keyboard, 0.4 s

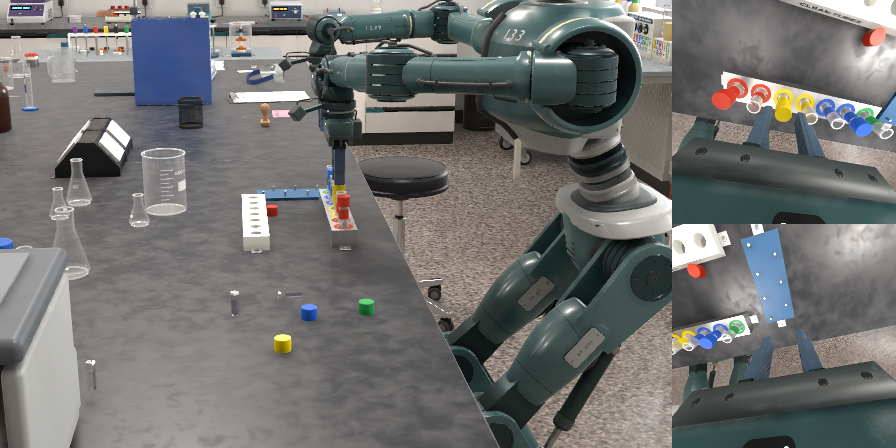R -27 451 2241, 1 100 0, -10 0 100, 33. L 5 500 1959, 0 100 0, -9 0 100, 33. Base. Camera 613, 0 29 96, 100 0 0

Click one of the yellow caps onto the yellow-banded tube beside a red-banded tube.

L> r1 x24
